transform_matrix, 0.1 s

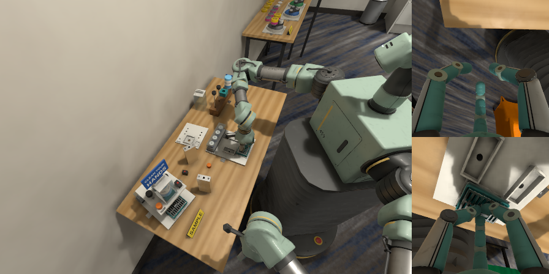R 340 -195 49, -8 -5 -100, -51 -86 9, 1, tips 0 -7 145, 9 4 146, -8 4 146. L 419 273 140, 0 0 -100, 0 -100 0, 34, tips 0 25 147, 22 -12 147, -22 -13 147. Base. Camera 527 361 884, 0 -61 -79, -99 9 -7
right matrix: 0.857 -0.509 -0.083 0.340 -0.514 -0.856 -0.052 -0.195 -0.044 0.088 -0.995 0.049; gripper: 0.001; thumb: 0.000 -0.007 0.145; index: 0.009 0.004 0.146; middle: -0.008 0.004 0.146
left matrix: 1.000 0.000 -0.002 0.419 0.000 -1.000 0.001 0.273 -0.002 -0.001 -1.000 0.140; gripper: 0.034; thumb: 0.000 0.025 0.147; index: 0.022 -0.012 0.147; middle: -0.022 -0.013 0.147
base: 0.000 0.000 0.000

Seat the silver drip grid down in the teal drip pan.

right matrix: 0.857 -0.509 -0.083 0.340 -0.514 -0.856 -0.053 -0.194 -0.044 0.088 -0.995 0.041; gripper: 0.000; thumb: 0.000 -0.002 0.143; index: 0.001 0.001 0.142; middle: 0.000 0.001 0.142
left matrix: 1.000 0.000 -0.002 0.420 0.000 -1.000 0.002 0.273 -0.002 -0.002 -1.000 0.140
